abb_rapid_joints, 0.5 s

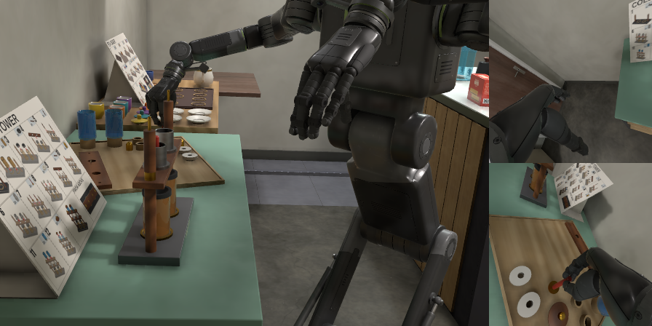R joints 111 131 -122 86 112 -54 -67, 135 -645 113, 0 0 -100, 98 20 0, 3, tips 15 36 124, 24 52 126, 6 54 125, -10 40 61, -21 39 55. L joints 114 49 -109 109 71 -66 66, 509 199 345, 0 0 -100, -100 0 0, 96, tips 15 12 123, 21 -106 124, 4 -106 125, -13 -107 122, -28 -104 102. Torso joints 378. Base. Camera 1139 632 528, -70 -65 -31, -69 72 4
T_ROB_R: MoveAbsJ [111.1,131.1,-121.7,86.1,112.0,-54.3,-66.9], vmax, fine, tool0;
T_ROB_R: g_MoveTo 2.6;
T_ROB_R: Set_thumb [15.1,35.7,123.7];
T_ROB_R: Set_index [23.7,52.3,125.8];
T_ROB_R: Set_middle [5.9,54.3,124.8];
T_ROB_R: Set_ring [-9.6,40.1,61.1];
T_ROB_R: Set_little [-20.7,39.2,55.1];
T_ROB_L: MoveAbsJ [113.7,48.7,-109.2,108.8,70.6,-65.7,65.9], vmax, fine, tool0;
T_ROB_L: g_MoveTo 96.0;
T_ROB_L: Set_thumb [15.1,12.0,123.1];
T_ROB_L: Set_index [21.1,-105.7,124.2];
T_ROB_L: Set_middle [4.0,-106.2,125.3];
T_ROB_L: Set_ring [-12.5,-106.9,121.5];
T_ROB_L: Set_little [-28.1,-104.4,102.2];
Set_torso [378.3];
Set_base [0.0,0.0,0.0];

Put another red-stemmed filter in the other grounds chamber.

T_ROB_R: MoveAbsJ [106.3,121.8,-117.9,96.8,106.0,-48.3,-46.0], vmax, fine, tool0;
T_ROB_R: g_MoveTo 0.0;
T_ROB_R: Set_thumb [16.1,45.7,120.6];
T_ROB_R: Set_index [22.5,46.7,123.7];
T_ROB_R: Set_middle [5.8,49.9,122.6];
T_ROB_R: Set_ring [-9.6,40.6,57.7];
T_ROB_R: Set_little [-20.7,39.5,52.7];
Set_base [-0.1,0.0,0.0];
